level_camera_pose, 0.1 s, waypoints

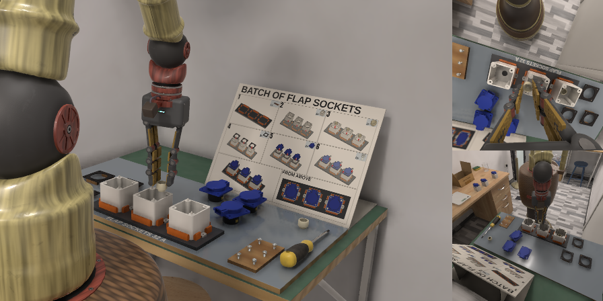R -119 429 1104, -4 100 0, -97 -3 26, 22. Camera 559, 1 31 95, 100 -5 0
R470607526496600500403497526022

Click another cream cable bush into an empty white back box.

R466609530495600500403495522018
